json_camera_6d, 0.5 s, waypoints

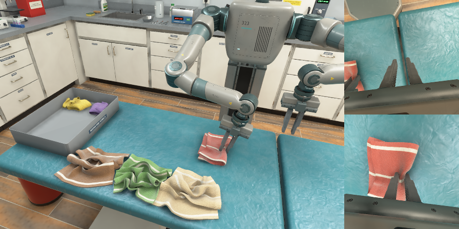R 240 160 1031, -21 77 60, 91 37 -16, 18. L 509 68 980, -3 83 56, 95 20 -25, 26. Base. Camera 724, 3 -83 -56
{"right": {"position": [0.240, 0.160, 1.031], "rotation": [0.344, -0.513, 0.786, 0.914, 0.375, -0.156], "gripper": 0.018}, "left": {"position": [0.509, 0.068, 0.980], "rotation": [0.319, -0.526, 0.789, 0.947, 0.199, -0.251], "gripper": 0.026}, "base": [0.000, 0.000, 0.000]}

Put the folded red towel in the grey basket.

{"right": {"position": [0.240, 0.136, 1.016], "rotation": [0.327, -0.524, 0.786, 0.927, 0.338, -0.160], "gripper": 0.011}, "left": {"position": [0.509, 0.068, 0.979], "rotation": [0.319, -0.526, 0.788, 0.947, 0.199, -0.251], "gripper": 0.026}, "base": [0.000, 0.000, 0.000]}
